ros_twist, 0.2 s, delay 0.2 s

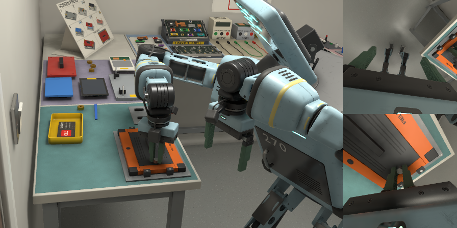R 444 -226 41, 0 1 -100, -60 80 1, 14. L 431 34 192, 0 0 -100, 0 -100 0, 110. Base. Camera 1082 621 713, -56 -70 -44, -80 59 8

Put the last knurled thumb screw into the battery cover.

right_twist: {linear: {x: -0.003, y: -0.002, z: 0.000}, angular: {x: 0.02, y: 0.04, z: -2.22}}
right_gripper: {position: 0.000}
left_twist: {linear: {x: 0.000, y: 0.000, z: 0.000}, angular: {x: 0.00, y: 0.00, z: 0.00}}
left_gripper: {position: 0.110}
cmd_vel: {linear: {x: 0.000, y: 0.000}, angular: {z: 0.00}}
